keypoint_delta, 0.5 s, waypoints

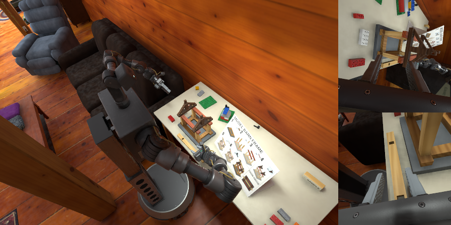R -58 1278 664, -48 58 66, 81 0 58, 43. L -217 1105 1094, 63 57 -52, 28 -80 -54, 49. Base. Camera 2105, -15 77 62, 98 19 0

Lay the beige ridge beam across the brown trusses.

R486548521 L500500500 B500500500
